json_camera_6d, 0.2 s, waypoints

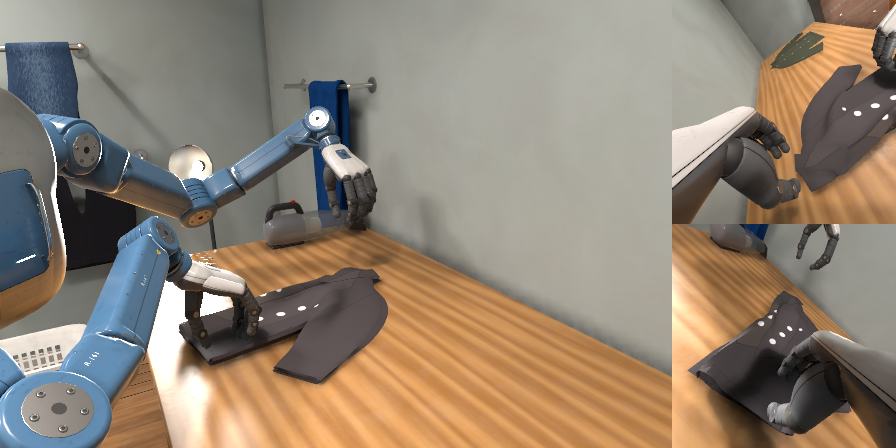R -247 237 1098, 6 95 30, 78 -23 59, 51, tips 21 30 177, 30 102 178, 6 102 178, -18 103 172, -39 106 155. L 24 -29 1431, 6 96 27, -59 -19 79, 50, tips 21 -31 177, 29 -103 177, 6 -102 178, -18 -103 173, -39 -105 155. Camera 572, -5 -96 -29
{"right": {"position": [-0.247, 0.237, 1.098], "rotation": [-0.628, -0.194, 0.754, 0.776, -0.235, 0.586], "gripper": 0.051, "thumb": [0.021, 0.030, 0.177], "index": [0.030, 0.102, 0.178], "middle": [0.006, 0.102, 0.178], "ring": [-0.018, 0.103, 0.172], "little": [-0.039, 0.106, 0.155]}, "left": {"position": [0.024, -0.029, 1.431], "rotation": [-0.806, 0.205, -0.555, -0.589, -0.187, 0.786], "gripper": 0.050, "thumb": [0.021, -0.031, 0.177], "index": [0.029, -0.103, 0.177], "middle": [0.006, -0.102, 0.178], "ring": [-0.018, -0.103, 0.173], "little": [-0.039, -0.105, 0.155]}}

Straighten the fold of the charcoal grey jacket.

{"right": {"position": [-0.246, 0.241, 1.099], "rotation": [-0.627, -0.195, 0.754, 0.776, -0.237, 0.585], "gripper": 0.051, "thumb": [0.022, 0.030, 0.177], "index": [0.030, 0.102, 0.178], "middle": [0.006, 0.103, 0.178], "ring": [-0.018, 0.103, 0.172], "little": [-0.039, 0.106, 0.155]}, "left": {"position": [0.024, -0.029, 1.431], "rotation": [-0.806, 0.205, -0.555, -0.589, -0.187, 0.786], "gripper": 0.050, "thumb": [0.022, -0.031, 0.177], "index": [0.029, -0.102, 0.178], "middle": [0.006, -0.102, 0.178], "ring": [-0.018, -0.103, 0.173], "little": [-0.039, -0.105, 0.155]}}
